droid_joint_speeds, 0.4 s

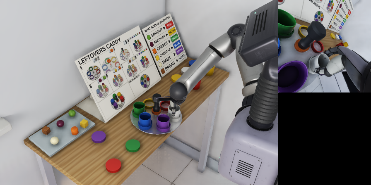R joints 135 46 23 127 -112 -75 140, 420 -260 55, 0 0 -100, 41 -91 0, 43, tips 13 12 105, 20 67 105, 5 68 105, -8 36 47. Torso joints 744. Base. Camera -5 694 950, 42 -67 -61, -85 -53 0

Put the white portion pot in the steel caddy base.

[-0.04, -0.02, 0.00, -0.02, -0.02, 0.02, 0.02, 0.65, -0.005, -0.041, 0.018, 0.002, 0.022, 0.006, 0.000, 0.022, 0.007, 0.000, 0.000, 0.000, 0.000, 0.000, 0.000, 0.000]
